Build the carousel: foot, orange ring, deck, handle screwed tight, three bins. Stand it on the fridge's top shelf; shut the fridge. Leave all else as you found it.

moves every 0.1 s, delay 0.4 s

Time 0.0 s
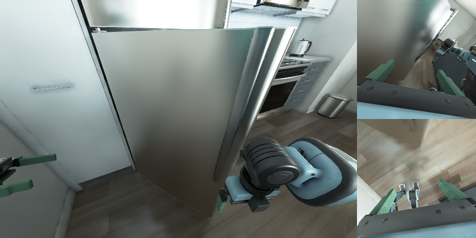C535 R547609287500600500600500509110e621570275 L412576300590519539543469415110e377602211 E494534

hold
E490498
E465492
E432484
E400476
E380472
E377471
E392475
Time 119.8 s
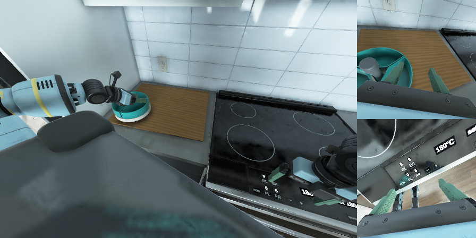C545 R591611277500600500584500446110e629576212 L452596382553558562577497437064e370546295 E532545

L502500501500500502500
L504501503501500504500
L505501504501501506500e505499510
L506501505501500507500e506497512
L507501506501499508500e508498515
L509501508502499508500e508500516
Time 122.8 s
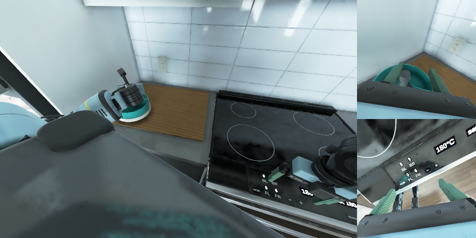C545 R592611277500600500584500446110e629576213 L436586398462531587592504538064e391584312 E532545

hold
hold
hold
L499503504
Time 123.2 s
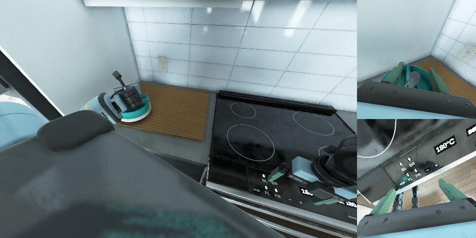C545 R592612277500600500584500446110e629576213 L430587395454529584588500548064e391587310 E532545

L498506508
L498511509
L497515508
L497519507
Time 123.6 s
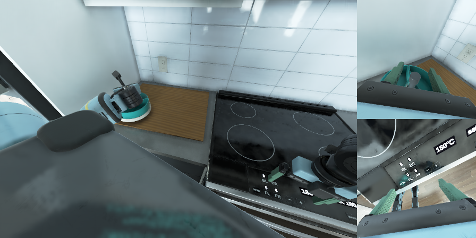C545 R592611277500600500584500446110e629576213 L430587396454529584588500548064e391587310 E532545

L497520507
L498517505
L498513503
L499507502
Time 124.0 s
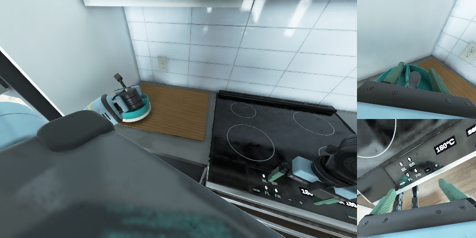C545 R592611277500600500584500446110e629576213 L429592399454529584588500548064e391588310 E532545

hold
hold
hold
L500500499500500500460
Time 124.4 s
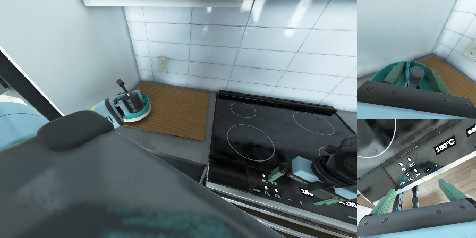C545 R592611277500600500584500446110e629576213 L428599401454529584588500548064e392590309 E532545

L500500500500500500460
L500500500500500500460
L500500500500500500460
L500500500499500500465
hold
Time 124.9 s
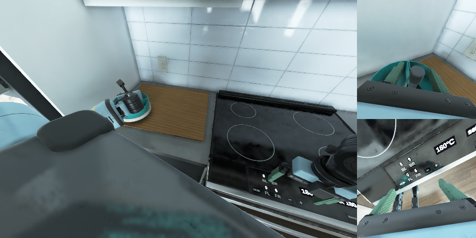C545 R592611277500600500584500446110e629576213 L428599401454529584588500548056e392590309 E532545

L499500499500500500500
hold
hold
L500496500
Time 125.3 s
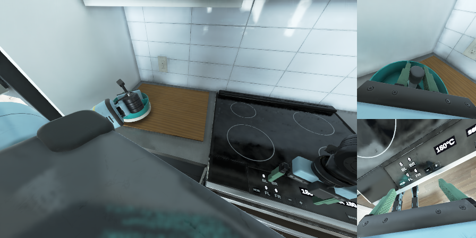C545 R592611277500600500584500446110e629576213 L428599401454529584588500548030e392590309 E532545

L500492500
L503485498500501500500
L508480495501502500500
L517484491501504500500
L525489487501506500500
L529493485501507500500
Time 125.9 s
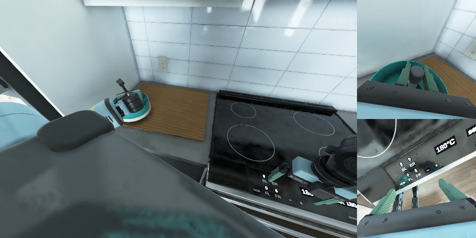C545 R592611277500600500584500446110e629576212 L428598401454530583588500548030e392590309 E532545

L530496485501507501500
L531497485501507501500e510511501
L531497484500508500500
L531497484500508500500
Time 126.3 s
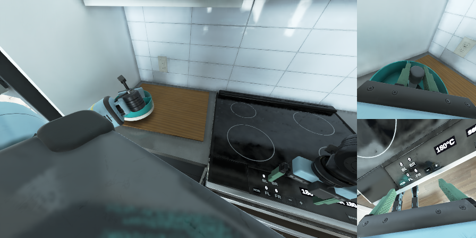C545 R592611277500600500584500446110e629576212 L436592397460530587591500542030e392589310 E532545

L531497484500507500500
L531497484501507500500
L531497484501507499500
L530498484500507500500
